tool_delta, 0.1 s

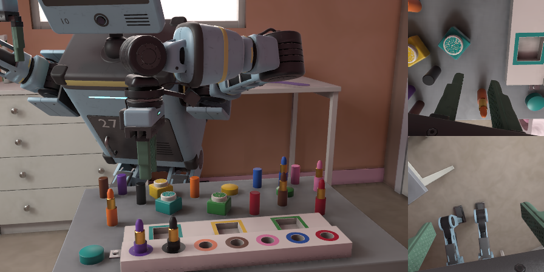R -463 44 904, 0 100 0, -98 0 22, 110. L -106 244 709, 1 100 0, -11 0 -99, 32. Base. Camera 346, 0 25 97, 100 1 0

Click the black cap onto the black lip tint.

R500500500 L476453518501499496500 B500500500
